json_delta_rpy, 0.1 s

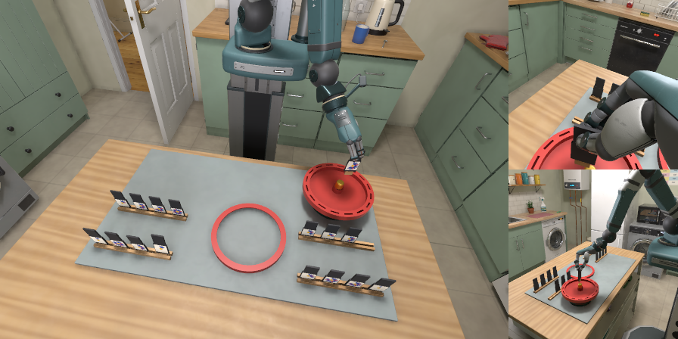R 449 357 1027, -2 52 -85, 100 8 2, 0, tips 15 38 124, 21 52 126, 4 54 125. Base. Camera 1002 129 1479, -69 -7 -72, -15 99 5

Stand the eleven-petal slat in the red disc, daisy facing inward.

{"arm": {"position": {"x": -20.6, "y": -9.3, "z": -3.1}, "rotation": {"roll": 0.0, "pitch": -0.6, "yaw": 0.6}}}
